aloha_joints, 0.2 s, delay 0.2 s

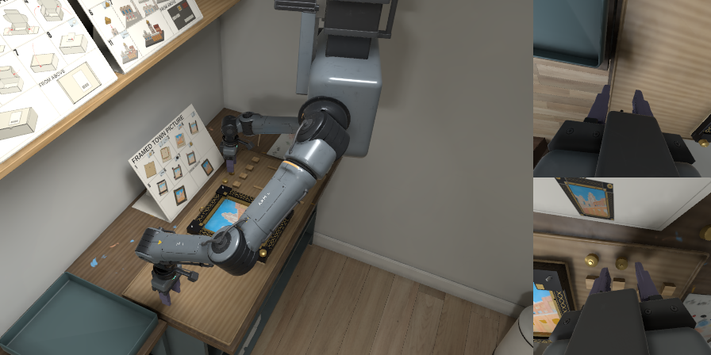R joints -2 3 15 83 -23 -81 8, 396 -334 53, 0 0 -100, 0 -100 0, 46. L joints 43 48 -70 73 -64 -23 87, 451 365 104, 0 0 -100, -30 -95 0, 42. Torso joints 645. Base. Camera 62 1143 1370, 9 -73 -68, -99 -14 2
[0.752, 0.835, -1.227, 1.280, -1.109, -0.400, 1.522, 0.45, -0.043, 0.054, 0.258, 1.445, -0.410, -1.406, 0.145, 0.49, 0.645, 0.000, 0.000, 0.000]

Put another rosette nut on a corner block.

[0.752, 0.835, -1.227, 1.279, -1.109, -0.399, 1.521, 0.45, -0.033, 0.076, 0.224, 1.377, -0.385, -1.345, 0.151, 0.49, 0.645, 0.000, 0.000, 0.000]
